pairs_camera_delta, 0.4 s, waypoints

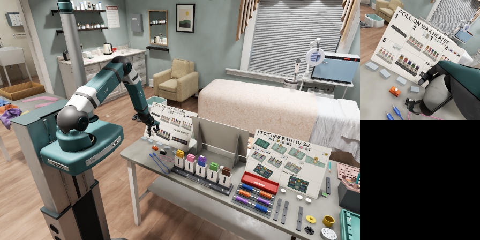R -188 90 1480, -15 81 56, 64 -35 68, 29, tips 15 17 124, 15 77 125, 7 44 74. Base. Camera 958, 1 -89 -46

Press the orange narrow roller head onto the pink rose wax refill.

position x=+0 y=+0 z=+0 rotation rx=+0.1 ry=-0.2 rz=+0.1 grip=-1 thumb thumb_x=+0 thumb_y=+0 thumb_z=+0 index index_x=+0 index_y=+0 index_z=+0 middle middle_x=+0 middle_y=+0 middle_z=+0 | base forward=-44 left=+0 turn_left=+0.0
